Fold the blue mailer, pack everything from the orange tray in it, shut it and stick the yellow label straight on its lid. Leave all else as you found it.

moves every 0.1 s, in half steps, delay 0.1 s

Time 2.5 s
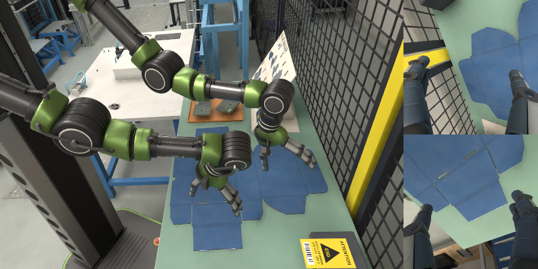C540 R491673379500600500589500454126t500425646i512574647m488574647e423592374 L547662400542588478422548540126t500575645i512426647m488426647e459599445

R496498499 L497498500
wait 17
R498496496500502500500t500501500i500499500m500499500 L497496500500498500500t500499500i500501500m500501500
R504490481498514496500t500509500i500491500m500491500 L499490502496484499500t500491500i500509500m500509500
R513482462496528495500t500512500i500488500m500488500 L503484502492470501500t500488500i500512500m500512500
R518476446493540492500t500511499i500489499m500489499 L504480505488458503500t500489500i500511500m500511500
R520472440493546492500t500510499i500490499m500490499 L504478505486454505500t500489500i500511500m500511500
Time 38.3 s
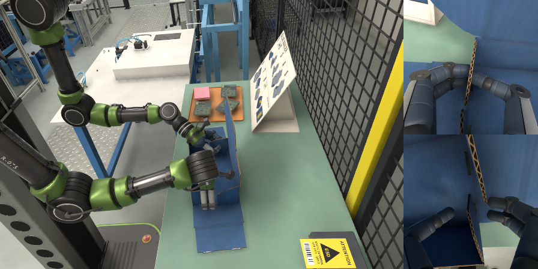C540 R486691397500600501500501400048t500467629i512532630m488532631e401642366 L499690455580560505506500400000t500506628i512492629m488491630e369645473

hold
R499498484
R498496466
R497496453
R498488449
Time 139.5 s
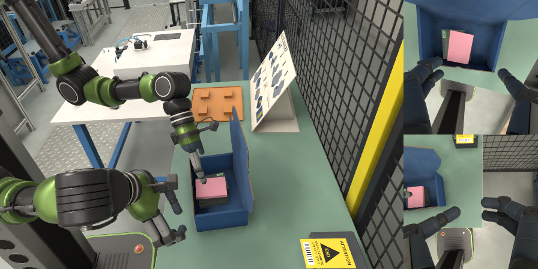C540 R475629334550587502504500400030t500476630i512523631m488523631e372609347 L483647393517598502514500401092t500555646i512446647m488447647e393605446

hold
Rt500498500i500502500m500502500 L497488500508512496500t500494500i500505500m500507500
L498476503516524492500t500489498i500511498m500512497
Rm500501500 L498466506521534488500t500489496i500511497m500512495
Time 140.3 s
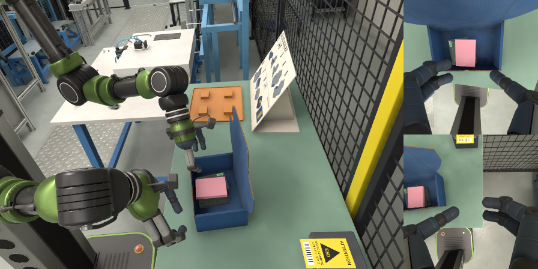C540 R475629334550587502504500400034t500474630i512525631m488525631e372609347 L483642394526596510494512401054t500537635i512465637m488467635e394604444

L495462506524540488500t500497498i500503498m500503499
L495464506524540488500m500503500
L495464506524540488500t500494498i500504499m500506499
L495464506524540488500t500497499i500502499m500502499
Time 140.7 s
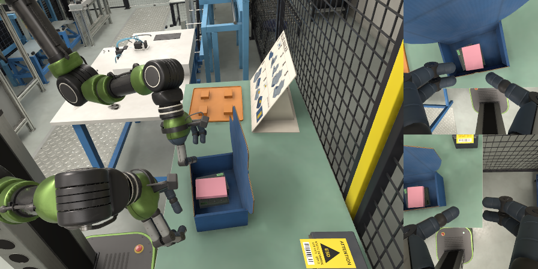C540 R475629334550587502504500400034t500474630i512525631m488525631e372609347 L483636394535592516473526407043t500531629i512470631m488472631e395604443

R500504507 L495464506524540488500t500500501i500501500m500499500
R509532532500498493500 L495462506524540488500
R518566560501498488500 L497464508524540488500t500501501
R525592583500498483500 L502464511525540486500
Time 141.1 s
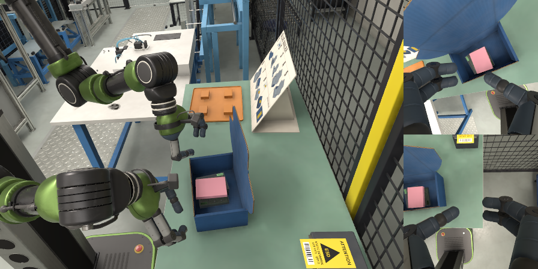C540 R475630335550586502504500400034t500474630i512525631m488525631e372609347 L482630395545587518456540420039t500529630i512472630m488473630e395603441

R527602595501498481500 L506466512525540486500
R529606599501496478500 L517470515527540487500
R528610600501496478500 L529472519526540489500
R529610599501496478500 L548478526524540488500
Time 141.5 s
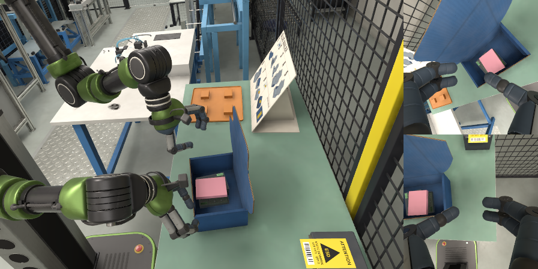C540 R480645349558582503505500400034t500474630i512525631m488525631e365609349 L484625397556581519444554437040t500529630i512472630m488473630e395603440

R529610599503496480500 L566484531524540488500
R529610596503496480500 L580488537525540486500
R526608586501498481500 L586488539525540486500
R518600563 L588488540525540486500
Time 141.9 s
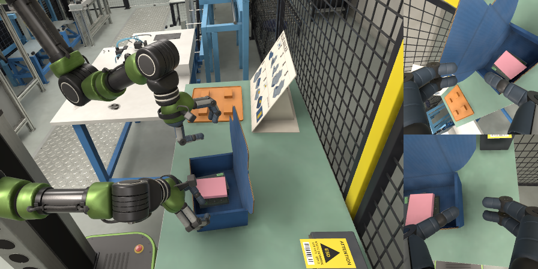C540 R486662364566575505507500400034t500474630i512525631m488525631e364609348 L493622401565574516436565459040t500529630i512472630m488473630e399602440

R509588539 L586492541524540488500
R503578517501500496500 L582502538522538491500
R497570508 L574516535520534497500
R498550503 L554536525514526505500
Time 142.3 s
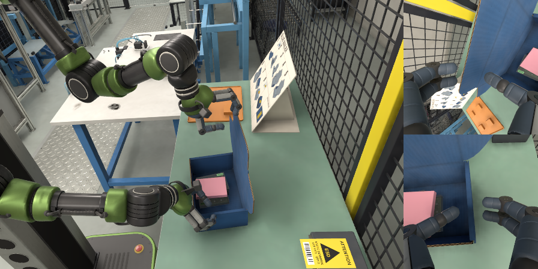C540 R488677372570571505508500400034t500474630i512525631m488525631e369609348 L508621407573568510434573482040t500529630i512472630m488473630e405599440

L529554514507516515500
L510564507502508521500
L499566504499502522500
L496548502498500516500
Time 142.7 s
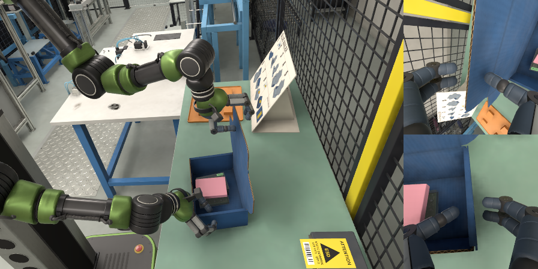C540 R488684372571571505508500400034t500474630i512525631m488525631e371609348 L515628410570572505429570494040t500529630i512472630m488473630e411596440

hold
hold
hold
hold
